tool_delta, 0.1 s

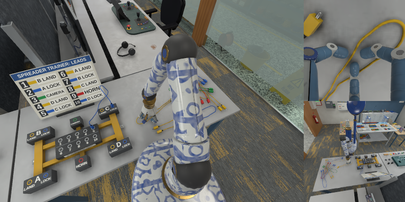R -14 783 423, 0 100 -1, -67 0 74, 23, tips 0 -20 133, 17 10 133, -17 10 132. Base. Camera 1584, 0 81 58, 100 0 0

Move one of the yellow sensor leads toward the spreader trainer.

R500500503500500500501i500500500m500500500
